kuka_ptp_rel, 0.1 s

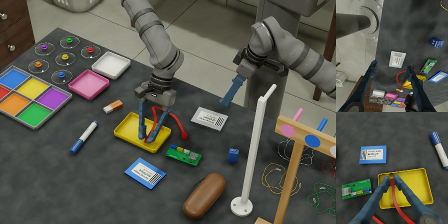R joints 78 19 -103 85 -147 70 49, 644 -23 29, 46 10 -88, 21 -98 0, 12. L joints 40 39 -47 130 107 -122 39, 401 102 124, 9 -30 -95, 96 28 0, 90. Camera 1415 740 1229, -53 -47 -71, -66 75 0

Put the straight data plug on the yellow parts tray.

R: GRIP(27.6)
